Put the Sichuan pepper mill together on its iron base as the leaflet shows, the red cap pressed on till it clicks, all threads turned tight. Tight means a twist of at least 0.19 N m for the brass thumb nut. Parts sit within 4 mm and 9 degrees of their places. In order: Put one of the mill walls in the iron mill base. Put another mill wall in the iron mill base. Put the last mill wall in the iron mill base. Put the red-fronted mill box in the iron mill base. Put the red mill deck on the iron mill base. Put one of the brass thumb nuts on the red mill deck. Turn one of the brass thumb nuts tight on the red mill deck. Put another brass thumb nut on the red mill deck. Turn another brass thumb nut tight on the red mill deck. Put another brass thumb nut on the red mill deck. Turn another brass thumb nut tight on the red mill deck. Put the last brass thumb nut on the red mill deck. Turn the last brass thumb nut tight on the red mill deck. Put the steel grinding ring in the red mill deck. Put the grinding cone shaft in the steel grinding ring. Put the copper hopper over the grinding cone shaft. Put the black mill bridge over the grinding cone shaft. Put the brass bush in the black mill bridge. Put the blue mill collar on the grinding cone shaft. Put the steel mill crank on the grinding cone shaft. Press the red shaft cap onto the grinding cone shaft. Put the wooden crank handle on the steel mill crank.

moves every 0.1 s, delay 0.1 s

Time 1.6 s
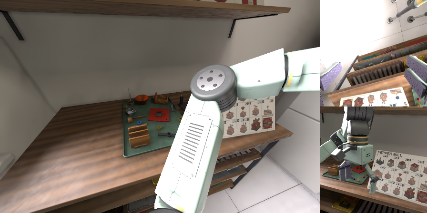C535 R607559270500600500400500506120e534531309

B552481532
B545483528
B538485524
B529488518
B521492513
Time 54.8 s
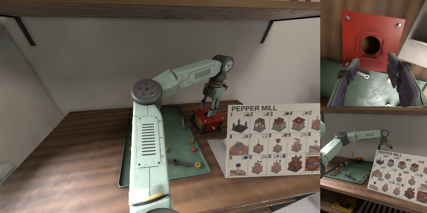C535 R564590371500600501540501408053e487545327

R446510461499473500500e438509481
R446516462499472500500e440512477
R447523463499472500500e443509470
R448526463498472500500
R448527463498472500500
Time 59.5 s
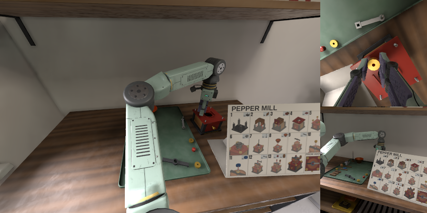C535 R563593375500600499531501595023e484547327

R545497537502471500500
R540498534503474500500
R532500527502479500500
R525502521502484500500
R515502513502490500500
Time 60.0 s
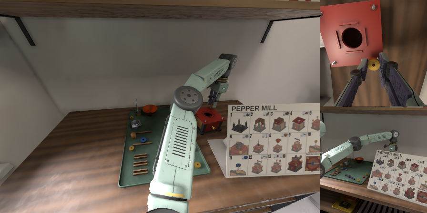C535 R584592392500600499483501599023e522552329

R505501506
R499500503501499500500
hold
hold
hold
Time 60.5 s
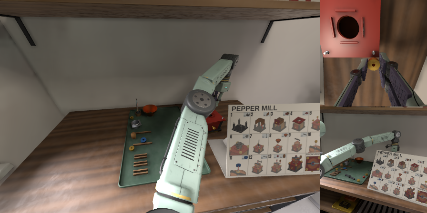C535 R587592395500600500477499597023e532554326

R498500500
R496500499
R496500499
R495499499
R496499499
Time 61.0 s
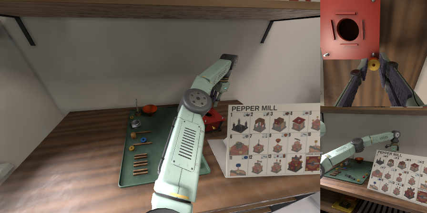C535 R585592394500600501477499597023e529553327

R495500499
R496500499
R496500499
R497501499
R498502499
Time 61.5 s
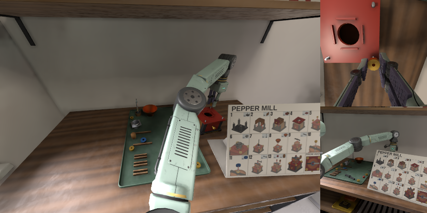C535 R583592394500600501477499597023e525552328

R499503500
R499505500
R499505500
R500505500
R500505500
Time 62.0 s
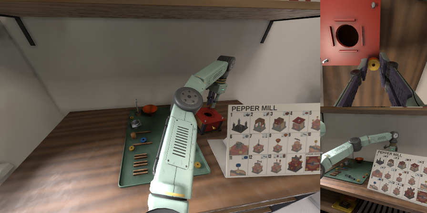C535 R582594394500600501477499597023e522553329

R500505500
R500503500
R500500500
hold
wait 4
R500500500500524500500
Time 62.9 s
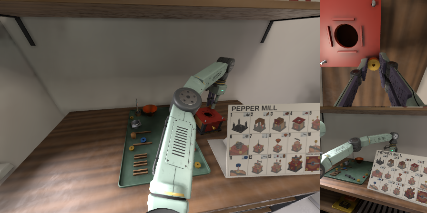C535 R582596394500600500477500597023e522554329

R500500500500547500500
R500500500500556500500
R500500500500557500500
R500500499500556500500
R500500499500556500500
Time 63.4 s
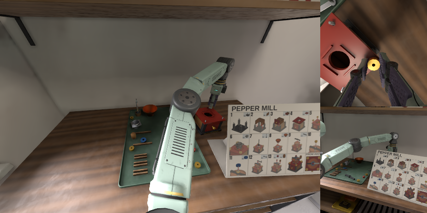C535 R582596394500600500560500580023e521554330

R500500499500557500500
R500500499500557500500
R500500499500556500500
R500500499500557500500
R499500499500556500500
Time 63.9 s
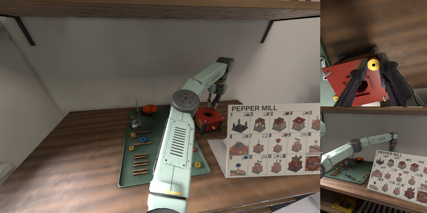C535 R583596394501600500599499486023e521556330

R499500499500557501500
R499500499500557501500
R499500499500557501500
R499500499500557501500
R498500499500557501500
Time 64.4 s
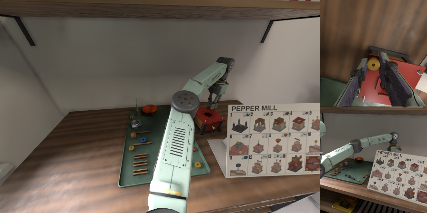C535 R583596394501600500536500407023e522557330

R498500499500556501500
R498500499500557501500
R498500499500557501500
R498500500500557501500
R498500500500558501500
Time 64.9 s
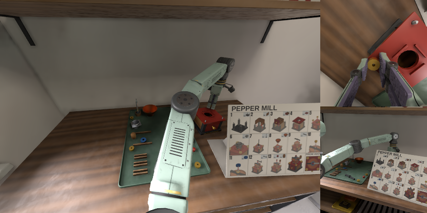C535 R583596394500600500436500423023e522558331

R498500500500557501500
R498500500500555500500
R499500500500557500500
R499500500500557501500
R499500500500552501500
